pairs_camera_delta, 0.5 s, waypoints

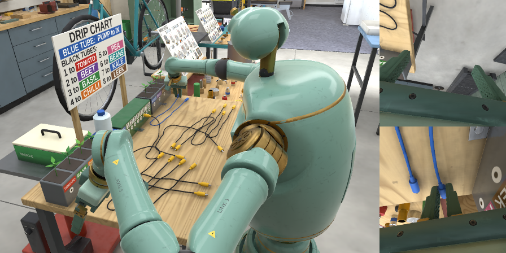R -62 -171 1655, 9 60 79, -98 -8 18, 12. L -232 197 731, -39 73 57, -31 48 -82, 110. Base. Camera 692, -2 -87 -49

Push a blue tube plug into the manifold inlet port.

R: position x=-31 y=-4 z=-94 rotation rx=+0.1 ry=-12.8 rz=-7.0 grip=-12 | L: position x=+0 y=+0 z=+0 rotation rx=-0.1 ry=-0.2 rz=-0.3 | base forward=+0 left=+0 turn_left=+0.0
